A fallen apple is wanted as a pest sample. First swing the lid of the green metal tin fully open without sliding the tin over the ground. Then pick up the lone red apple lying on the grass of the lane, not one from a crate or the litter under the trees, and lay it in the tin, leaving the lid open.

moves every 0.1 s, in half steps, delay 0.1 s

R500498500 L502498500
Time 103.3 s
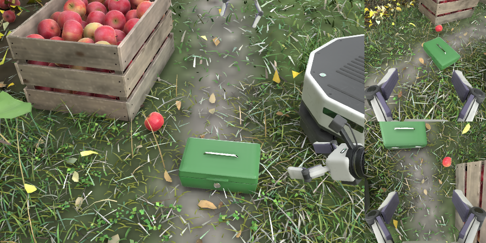C538 R535654574464591479409471529096e528549635 L555670429437548561570502572096e620578426

R494502488500498496500 L504510520500498500500
R482510468502494492500 L508526550502494500500
R471522444504492486500 L509542580502492500500
R465530422506492482500 L513548596502490500500
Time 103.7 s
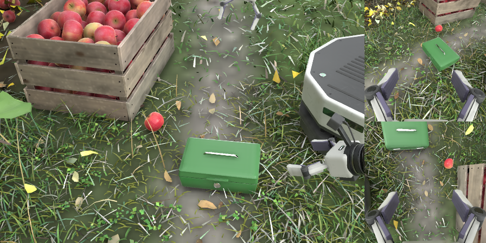C538 R532656570468593479407474527096e523544624 L556674435435548559568501573096e619578427

R463536410506492482500 L515552604502488500500
R463540400508494482500 L517554610502488498500
R463544394510496484500 L517556620500488498500
R465544388510496486500 L519556622498486498500
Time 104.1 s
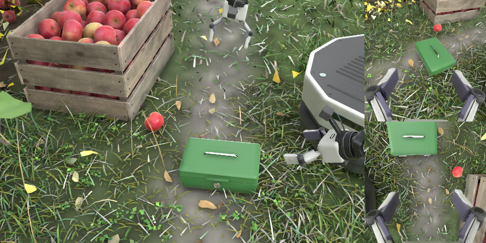C538 R524664551482597483403486522096e517535577 L559685457431548554562500579096e613582436

R469544390510498486500 L519550610498486498500
R471544390510498488500 L517538588498488498500
R471544390510500490500 L511524558
R473544388508500490500 L506510528500498498500
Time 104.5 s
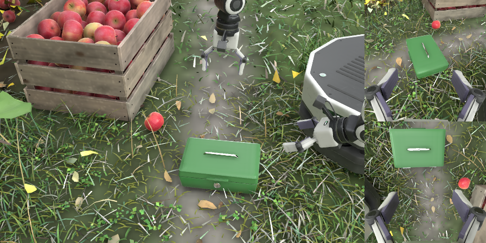C538 R518676525492599493402494519096e530544536 L562695479427550547554500584096e606590451

R473544388508502492500 L502502510
R471542390508502494500 L500498500500500500500
R475542386506502494500
R481544386504502494500
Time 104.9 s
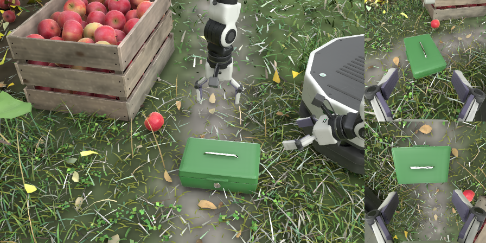C538 R513686502499600500402499520096e538559523 L562696480427550547554500584096e606590452

R483540394502502496500
R487532416502502500500
R491518444
R494506476
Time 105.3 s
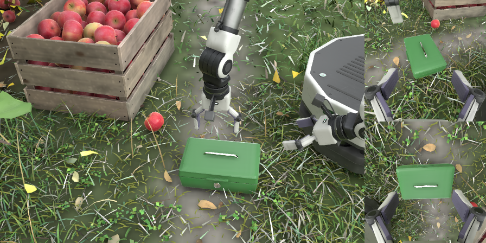C538 R511692484501600503402500521096e543574519 L562696480427550547554500584096e606590452

R494500496
hold
hold
hold
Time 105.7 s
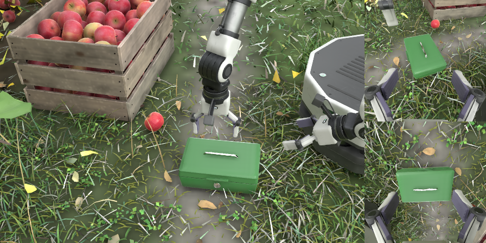C538 R510693483500600502402500522096e545578519 L562696480427550547554500584096e606590452

hold
hold
R500496502
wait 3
R502500500
R502508500e500518502 L502506500e500512500
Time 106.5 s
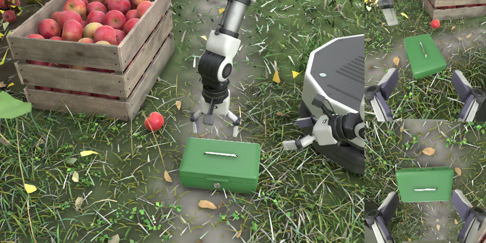C538 R510693483500600502402500522096e544578519 L562696480427550547554500584096e606590452

R502520500e500530502 L502520500e500524500
R500532502e500542502 L500534500e500538500
R500542502e500554504 L500544500e502548500
R500552502e502564504 L500552502e506556500
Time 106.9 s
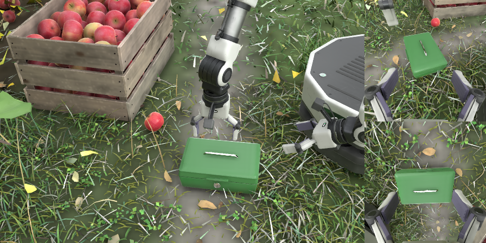C538 R510697483500600502402500522096e545582519 L562700480427550547554500584096e606594452

R502550500e502564504 L502550502e504556500
R500540500e500552502 L502542500e502546500
R502536500e500546502 L502538500e500542500
R502536500e500546502 L500536500e500542500
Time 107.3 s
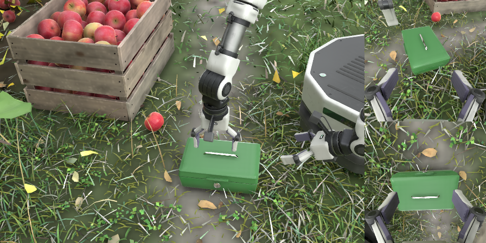C538 R510707483500600502402500522096e545593520 L563710480427550547554500584096e607604452

R502536500e500544502 L500536500e500540500
R500536500e500546502 L500538500e500542500
R500540502e500548502 L500540502e500544500
R500540502e500550502 L500540502e500546500
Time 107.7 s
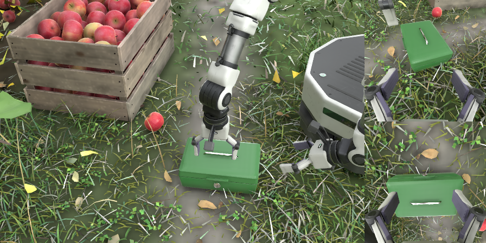C538 R510715483500600502402500522096e545601520 L562718480427550547554500584096e607613452

R502538502e500548502 L500538500e500544500
R502538500e500548502 L502538500e502544500
R502538500e500548502 L502540500e502544500
R500536500e500546502 L500538500e500542500
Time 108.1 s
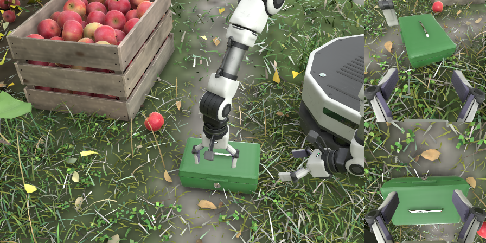C538 R510725483500600502402500522096e545612520 L563728480427550547554500584096e607623452

R500534500e500544500 L500536500e500540500
R500530500e498536500 L500530500e496534500
R500518500e498524498 L500518500e496522500
hold
